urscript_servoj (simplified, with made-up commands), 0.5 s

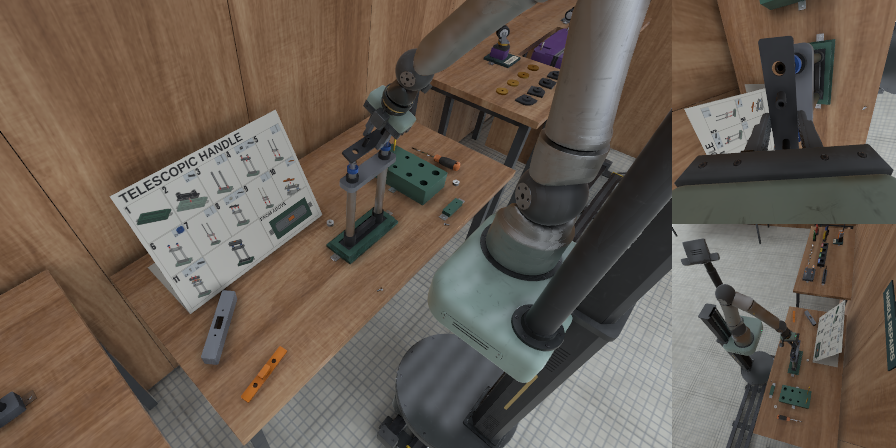R joints 38 6 40 136 -15 17 105, 451 1 1050, 39 -1 -92, -92 0 -39, 35. Torso joints 584. Base. Camera -46 653 1633, 46 -49 -74, -72 -69 0
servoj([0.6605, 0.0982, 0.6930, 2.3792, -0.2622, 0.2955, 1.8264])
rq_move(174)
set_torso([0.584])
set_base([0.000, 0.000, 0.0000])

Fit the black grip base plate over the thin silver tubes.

servoj([0.2356, 0.0625, 0.2534, 2.4998, -0.7476, 0.0362, 2.3283])
rq_move(255)
set_base([0.000, 0.000, -0.0002])
